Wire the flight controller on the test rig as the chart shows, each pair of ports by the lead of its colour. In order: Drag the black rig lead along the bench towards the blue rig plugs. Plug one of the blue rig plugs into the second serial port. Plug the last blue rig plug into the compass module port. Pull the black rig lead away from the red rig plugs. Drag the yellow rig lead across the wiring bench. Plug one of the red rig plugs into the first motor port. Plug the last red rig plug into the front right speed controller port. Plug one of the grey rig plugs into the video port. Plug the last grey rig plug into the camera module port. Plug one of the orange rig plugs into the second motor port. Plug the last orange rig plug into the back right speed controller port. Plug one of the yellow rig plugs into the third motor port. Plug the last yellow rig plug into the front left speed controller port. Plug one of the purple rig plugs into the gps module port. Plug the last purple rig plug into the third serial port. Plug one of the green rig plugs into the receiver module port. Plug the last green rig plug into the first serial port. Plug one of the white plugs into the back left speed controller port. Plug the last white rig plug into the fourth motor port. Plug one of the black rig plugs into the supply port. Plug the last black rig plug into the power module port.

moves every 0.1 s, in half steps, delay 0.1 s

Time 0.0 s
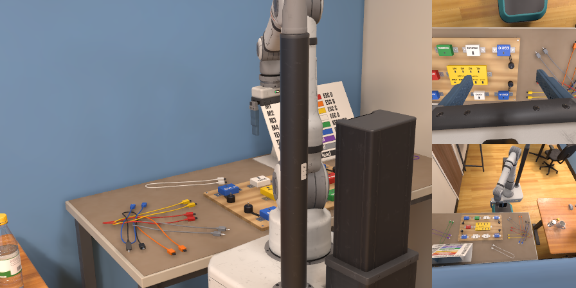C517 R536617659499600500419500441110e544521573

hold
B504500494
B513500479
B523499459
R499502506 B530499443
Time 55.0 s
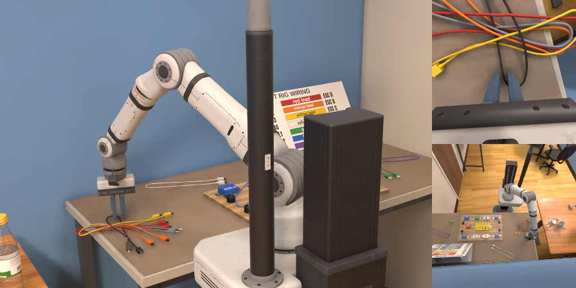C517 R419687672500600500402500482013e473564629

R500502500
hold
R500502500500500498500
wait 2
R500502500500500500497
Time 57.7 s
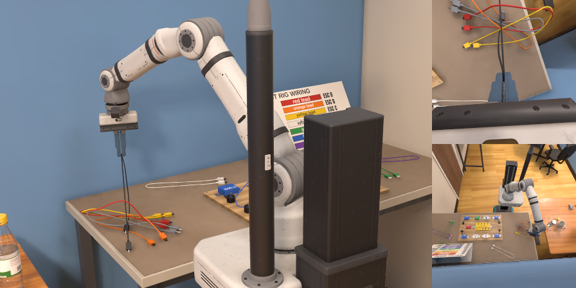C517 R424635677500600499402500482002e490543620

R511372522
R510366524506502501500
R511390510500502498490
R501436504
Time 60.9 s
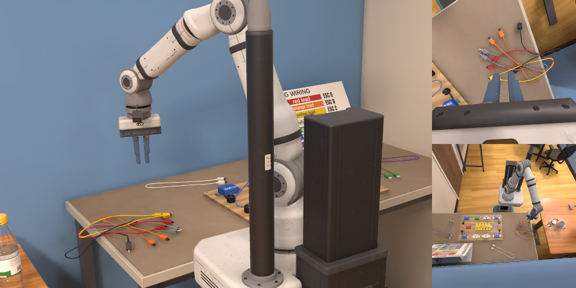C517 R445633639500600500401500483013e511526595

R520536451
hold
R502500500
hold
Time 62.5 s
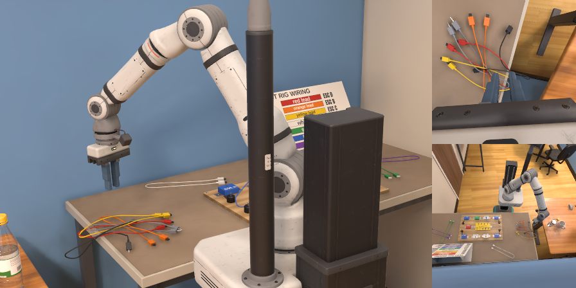C517 R421648635500600500439500421016e491535600

R450522508500436500500
R450522506500436500500
R450524506500436502500
R452530508500434502500
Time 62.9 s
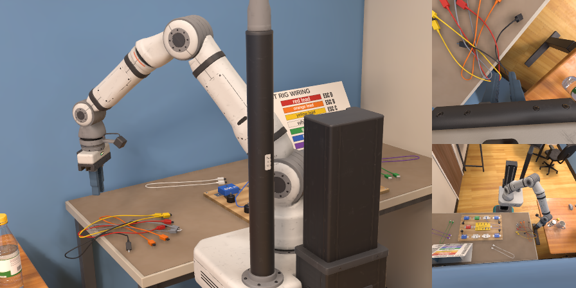C517 R411652636501600500480500402016e483541603

R456538509500434500500
R458546507500436500500
R467558505500438500500
R477566502500442500500
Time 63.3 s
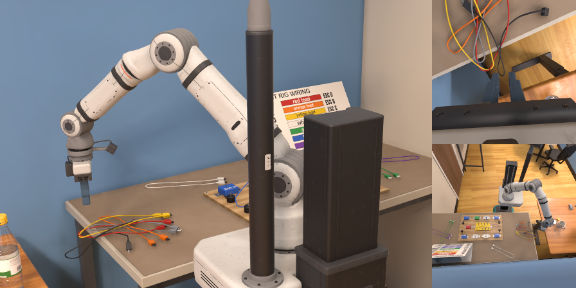C517 R402661638500600500526500404016e474549606

R488566502500456502500
R492556501500474502500
R498534500
hold
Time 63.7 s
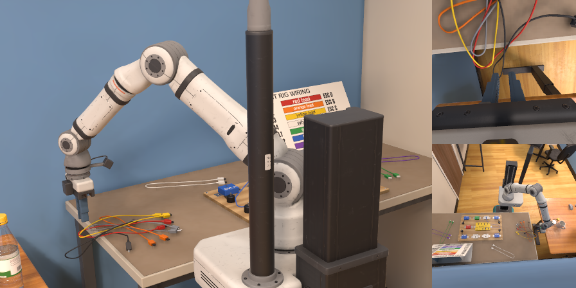C517 R399674638500600500551500414016e467556608

R500500498500500500500
hold
R498502500500502500500
R490514498500512500500
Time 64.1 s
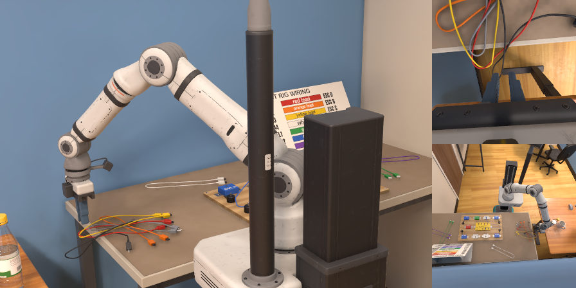C517 R399675638500600500552500414016e466557609

R479526494500522500500
R473536494500528500500
R471536493500528500500
R473536494502528500500
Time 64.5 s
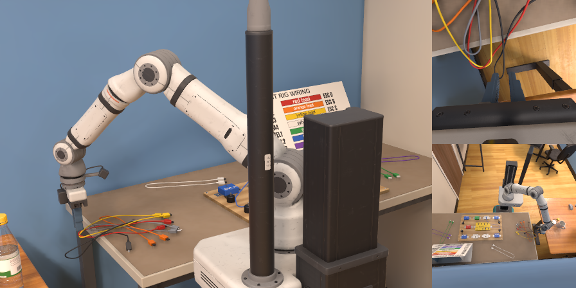C517 R395680637500600500538500407016e463561609

R475538494502528502500
R483558495500518502500
R494574499
R500556500
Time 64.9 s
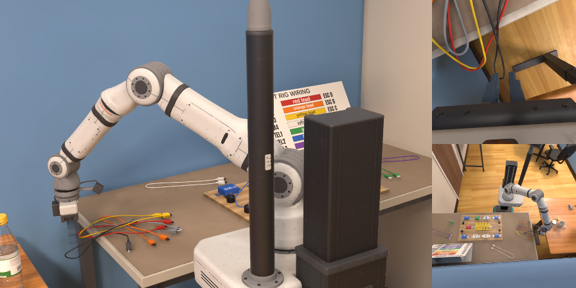C517 R391691636500600500523500403016e458569609

hold
hold
R500498500
R498500500500500500497
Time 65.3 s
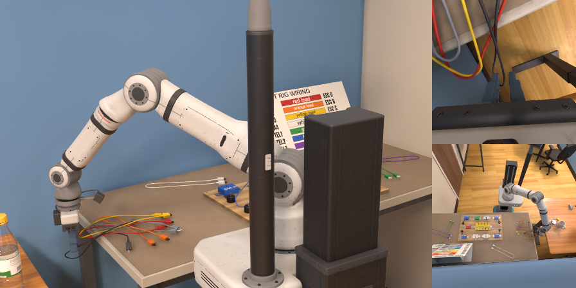C517 R391695636500600500523500403016e455573610

hold
hold
R500500500500500500497
hold
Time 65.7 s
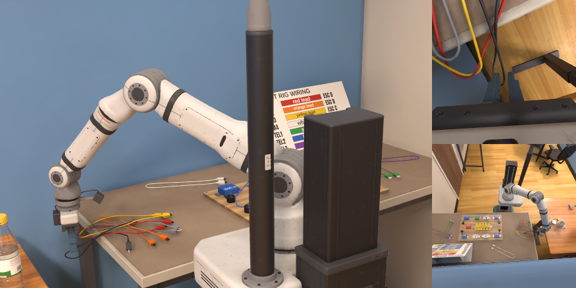C517 R391695636500600500523500403010e455573610

R502500500500500500497
hold
R500498500500500500497
hold
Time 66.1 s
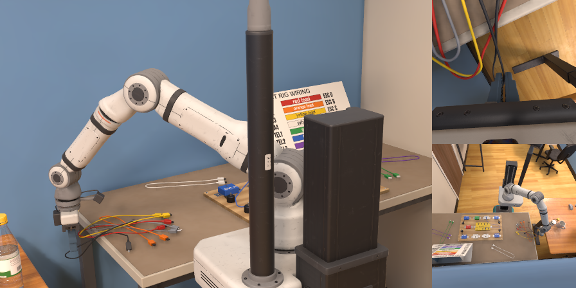C517 R391696636500600500523500403003e455573610

hold
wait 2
R504492501500500500507
R506482503
R509468506500500500507
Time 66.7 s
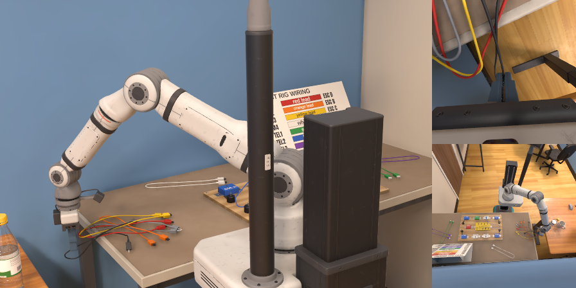C517 R391695636500600500523500403003e456573610

R511460506
R517448509
R522440512
R526436514
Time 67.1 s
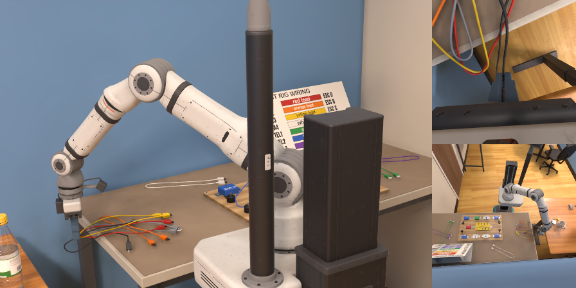C517 R394685638500600500523500403003e459567610

R528436515
R528436517
R532436517
R536434518
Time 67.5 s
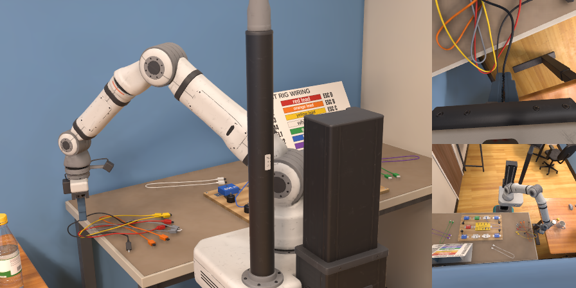C517 R399672641500600500523500403003e467557610

R538432518
R540432519
R541432521
R545430522
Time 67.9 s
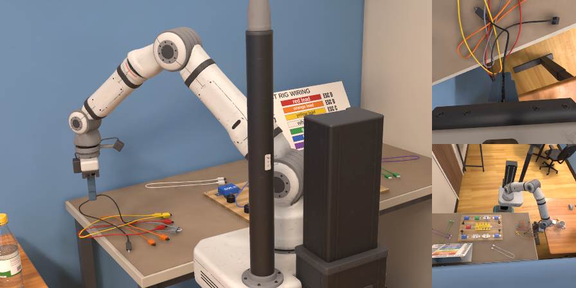C517 R407658645499600500523500403003e476548609

R547428520
R548426518
R546424518500500498500
R544422515
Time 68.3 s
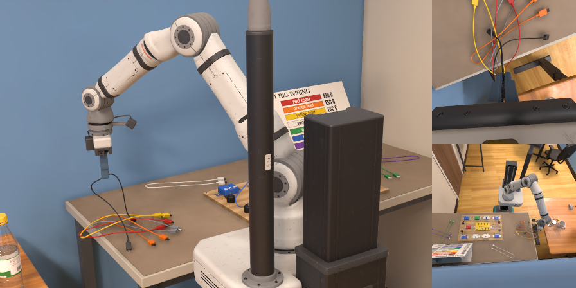C517 R417643649499600500523500403003e487540607

R542418513
R541414511
R537412508
R533412507
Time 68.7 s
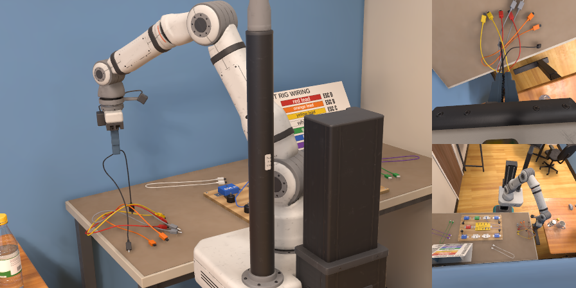C517 R425626652500600500523500403003e497533604

R530414505
R526414502
R522414502
R518416499
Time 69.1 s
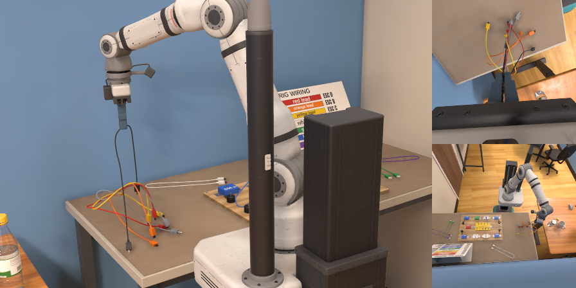C517 R431608653500600500523500403003e505529600

R514416498
R514406500
R516398503
R514414498502502500490
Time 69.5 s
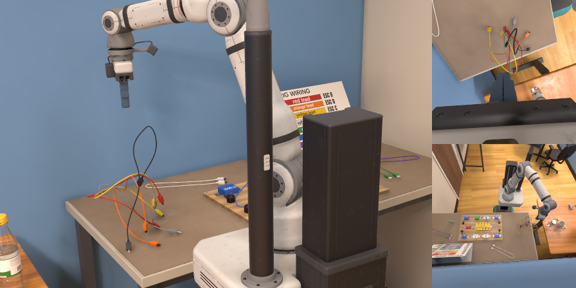C517 R434591652500600500523500403000e510527598

R504454499
R500482500
hold
hold
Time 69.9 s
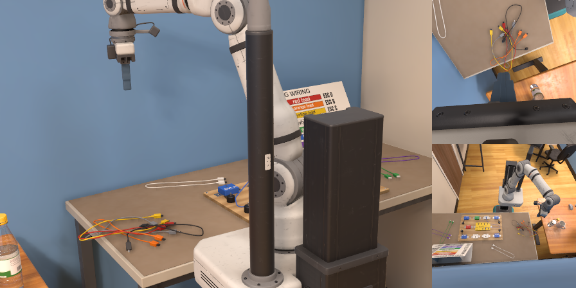C517 R436582652500600500523500403000e512526597

R500500500
hold
R500500498500500500527
R498518486500502500500
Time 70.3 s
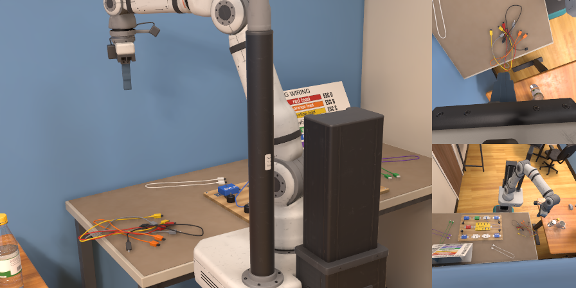C517 R436582652500600500523500403000e512526597

R497544469500504500500
R497570459500518498500
R497590455500536498500
R495600457501548496500
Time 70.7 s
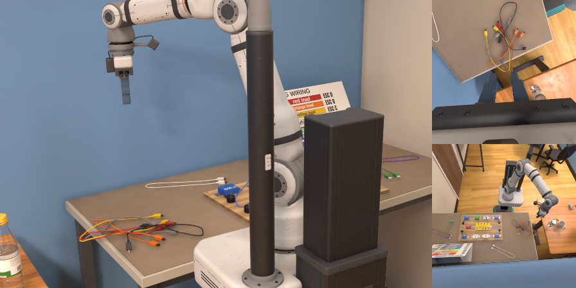C517 R435592646501600500514500401027e513525594

R497600459501556496500
R496596461501560496500
R496592461499560496500
R496588463498560498500
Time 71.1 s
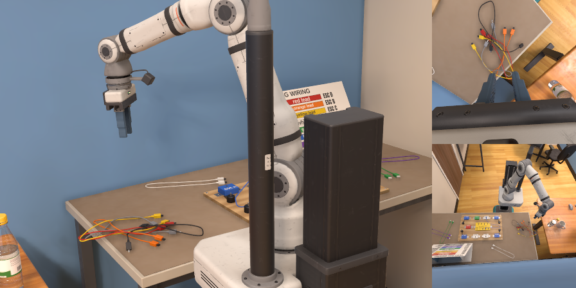C517 R434613637504600500474501404027e511526593

R498588465496560497500
R497586467496562497500
R497586467496562497500
R495588467496560497500
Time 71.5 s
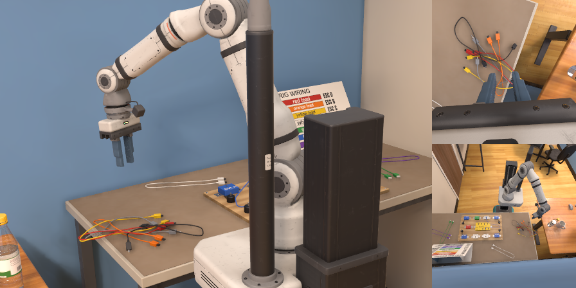C517 R433631630506600495435500424027e505528595

R497592467496560497500
R497598469496560497500
R497602471496560499500
R498600475496554499500
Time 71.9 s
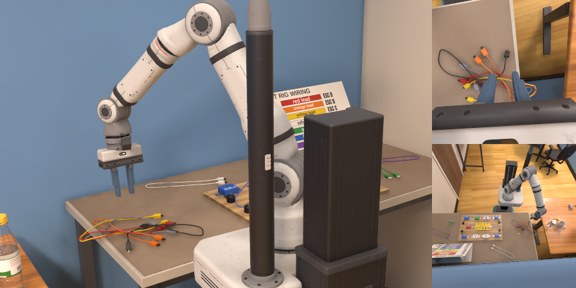C517 R433651623505599490409501458027e496532597

R499594482496544499500
R500578486498528500500
R500562490500516502500
R501536494500506502500
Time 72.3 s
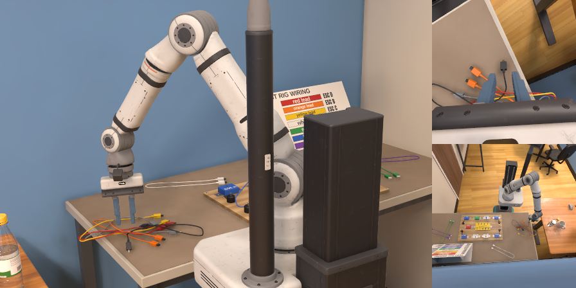C517 R433670619503599488401501485027e486538601

R502516498
hold
R500498500
hold
hold
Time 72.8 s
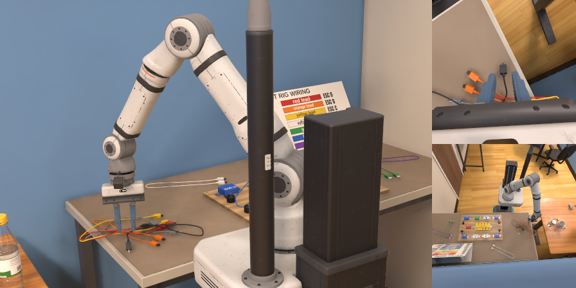C517 R433673619502599487401500486027e484540602

R500518498
R503538496500498498500
R503544496
R501534496
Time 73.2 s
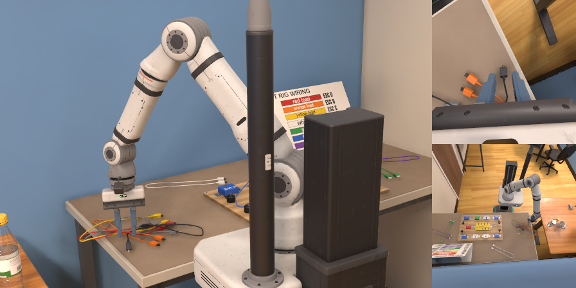C517 R433678618503599487401501485027e481542603

R503524496
R500520498
R500516498
R500510498
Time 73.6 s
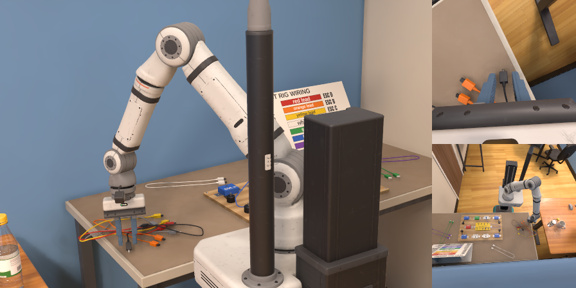C517 R433683618503599487401501485027e478545605

R500504498
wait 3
R500500500500500500473
hold
hold
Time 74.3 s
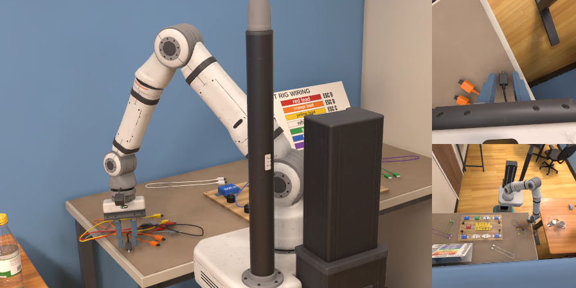C517 R433684618503599487401501485027e477546605

hold
hold
hold
hold
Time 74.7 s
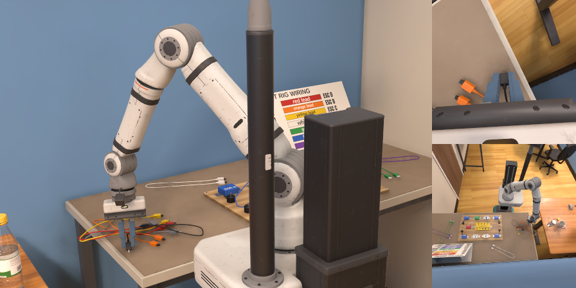C517 R434684618503599488401501485014e477546605

hold
R498496502
R497492504
R497488506500500502500
R497484508
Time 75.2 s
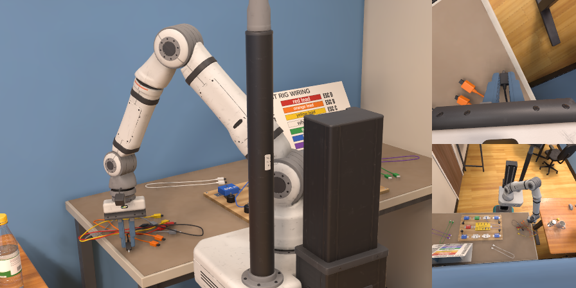C517 R434684618503599487401501485014e477546605

R496480512
R496476513
R502498500500500500500
R500498500
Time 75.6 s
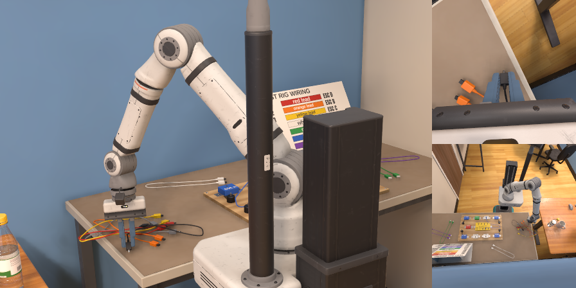C517 R434684618503599486401501485014e477546605

R500498500502500500500
hold
hold
hold
R498498502
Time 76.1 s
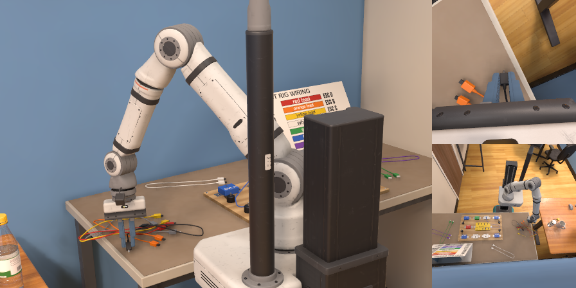C517 R434684618503599487401501485014e477546605

R498494502502500502500
R497488504
R497484506
R497480508
R497478508499496504500
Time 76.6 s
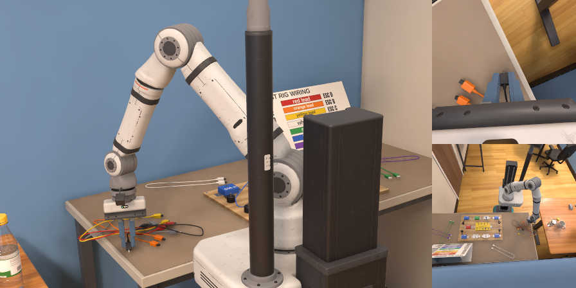C517 R434684618503599487401501485014e477546605

R497478508501494506500
R496478510502502500500
R494478509505510493500
R496480510504502499500
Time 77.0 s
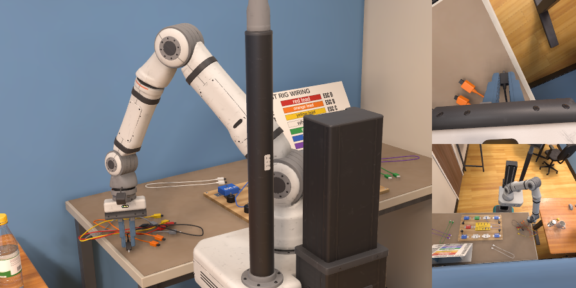C517 R434684618503599486401501485014e477546605

R496480510502492511500
R496480510501494508500
R496482510502502500500
hold
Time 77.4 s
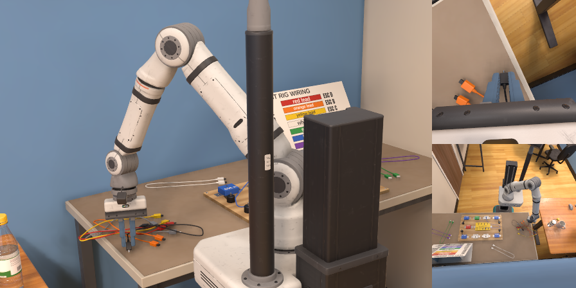C517 R434684617502599486401500484014e478545605

R496482510504502501500
R496482510504502501500
hold
hold
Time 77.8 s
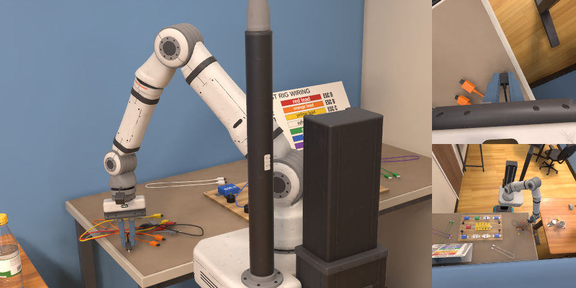C517 R434684617503599486401501485014e477546605

hold
R496478513
R495472515
R495468517
R495466517505500505500
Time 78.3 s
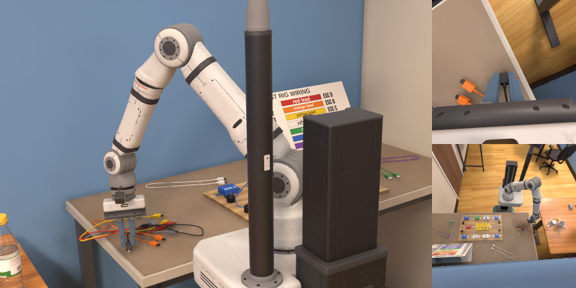C517 R434683618504599485401502485015e477546605

R495470515505496509500
R496474513505492509500
R496478513506502499500
R494478513506514491500
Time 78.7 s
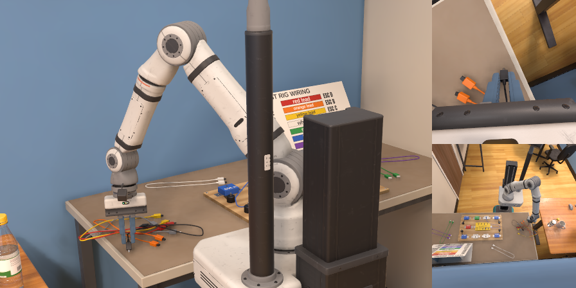C517 R434682618501599486402499482014e479544605

R497484508502504498500
R498496502500488510500
R498494502501492508500
R498494502502502500500
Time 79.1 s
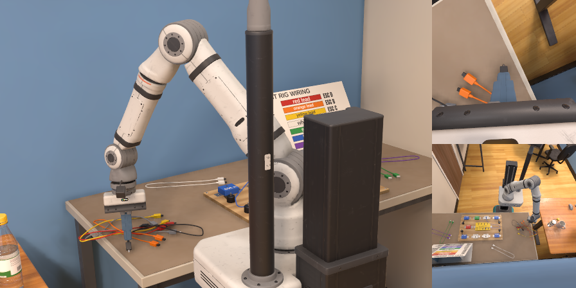C517 R434680620501599487402499483000e480543605

R495496503503506496500
hold
R498494502
hold
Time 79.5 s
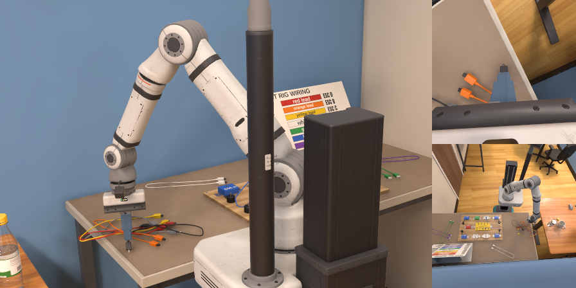C517 R433680620503599488401501486000e479544605

hold
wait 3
R500488488
R500486474
R502496474
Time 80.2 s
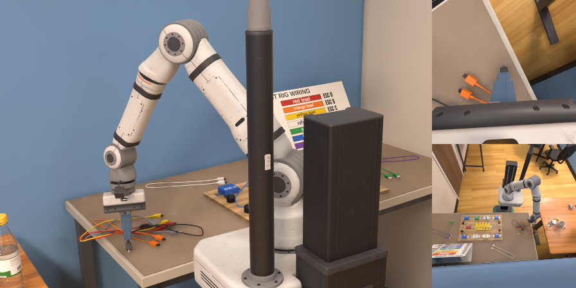C517 R434679618503599488401501486000e480543604

R501510482
R501516492
R503516496
hold
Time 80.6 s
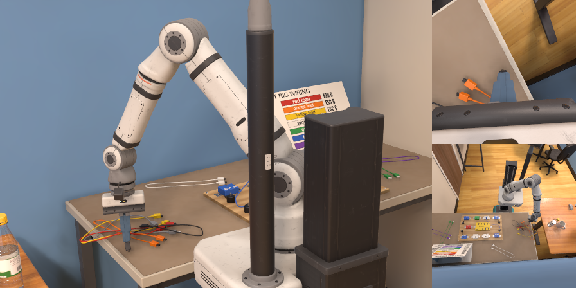C517 R433679617501599489401500486000e480542602

R505516495
hold
hold
hold
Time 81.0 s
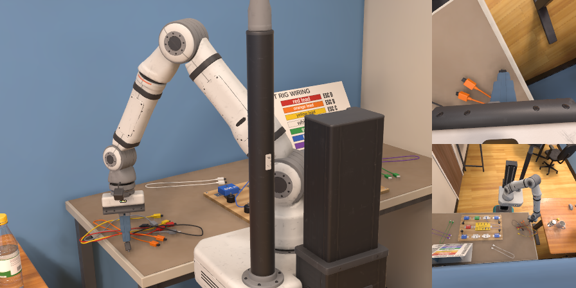C517 R433679617501599489401500486000e480543602

R507520493496500497500
R510524491494498497500
R511528492495498495500
R511532492
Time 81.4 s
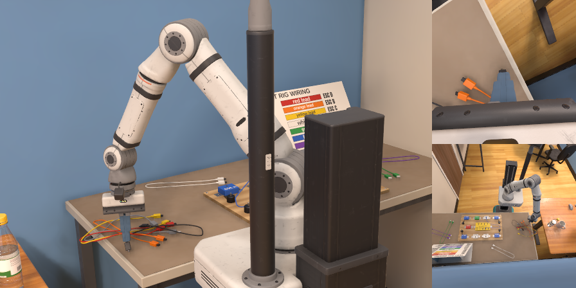C517 R433679617501599489401499485000e480543603

R514536490493500493500
R514536490
R513538492
R511538492
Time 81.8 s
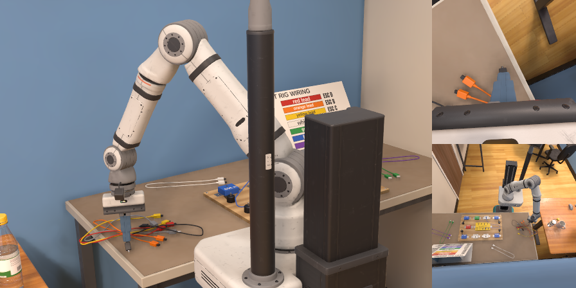C517 R433680619501599489401500485000e479544604

R509536493
R505536493
R505536497
R504538499
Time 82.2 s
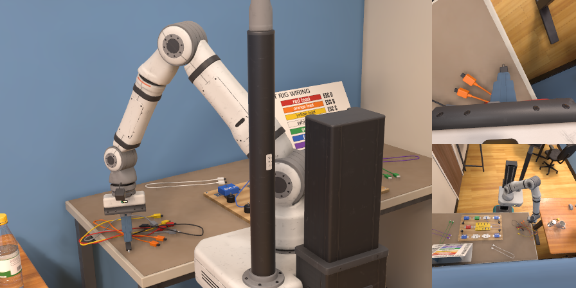C517 R433681620502599488401501485000e478545605

R504538503
hold
R497502504500500500500
hold
